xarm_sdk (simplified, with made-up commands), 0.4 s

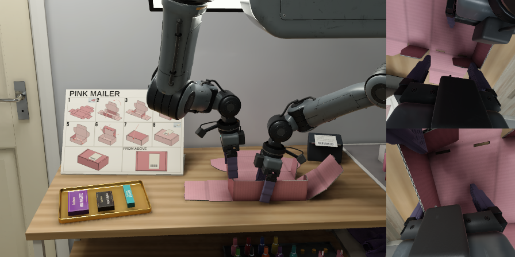R 405 19 17, 1 20 -98, 100 -2 0, 93. L 444 112 83, 4 -9 -99, -100 1 -4, 93. Base. Camera -871 299 655, 95 -5 -32, -5 -100 0
right.set_servo_cartesian([405.3, 19.0, 17.4, 179.9, -11.8, 88.7])
right.set_gripper_position(841)
left.set_servo_cartesian([444.2, 111.9, 83.1, -177.5, -5.1, -91.1])
left.set_gripper_position(844)
base.move(0.0, 0.0, 0.0)

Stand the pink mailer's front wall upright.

right.set_servo_cartesian([404.5, 19.1, 7.9, 179.9, -11.8, 88.8])
right.set_gripper_position(846)
left.set_servo_cartesian([477.5, 112.1, 98.1, -176.4, -5.0, -91.2])
left.set_gripper_position(846)
base.move(0.0, -0.1, 0.0)
